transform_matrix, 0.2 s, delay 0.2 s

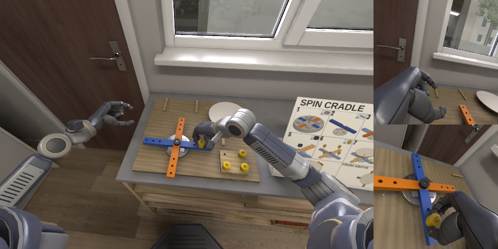R 460 -62 67, -3 2 -100, 71 71 -1, 21, tips 15 28 124, 24 64 125, 6 64 125, -10 43 56, -22 42 51. L 502 218 199, 36 -77 -53, -92 -19 -36, 27, tips 15 -18 124, 15 -76 126, 6 -44 74, -10 -40 66, -22 -40 59. Base. Head 0 50. Camera 110 1 604, 65 0 -76, 0 -100 0
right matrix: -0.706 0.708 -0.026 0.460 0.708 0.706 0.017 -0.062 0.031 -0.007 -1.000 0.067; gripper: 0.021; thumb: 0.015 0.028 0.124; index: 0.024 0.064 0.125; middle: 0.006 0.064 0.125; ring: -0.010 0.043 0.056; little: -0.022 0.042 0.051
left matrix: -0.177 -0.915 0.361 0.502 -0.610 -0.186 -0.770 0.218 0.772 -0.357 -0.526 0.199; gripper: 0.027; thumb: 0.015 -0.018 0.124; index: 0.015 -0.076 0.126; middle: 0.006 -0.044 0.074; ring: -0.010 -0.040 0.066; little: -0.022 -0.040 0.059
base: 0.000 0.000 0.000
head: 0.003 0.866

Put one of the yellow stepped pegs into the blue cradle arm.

right matrix: -0.705 0.709 -0.027 0.460 0.708 0.706 0.016 -0.063 0.031 -0.008 -0.999 0.068; gripper: 0.009; thumb: 0.015 0.027 0.124; index: 0.024 0.065 0.125; middle: 0.006 0.065 0.125; little: -0.022 0.042 0.050
left matrix: -0.178 -0.915 0.362 0.501 -0.611 -0.186 -0.770 0.218 0.772 -0.357 -0.526 0.199; index: 0.015 -0.077 0.125; little: -0.021 -0.040 0.059
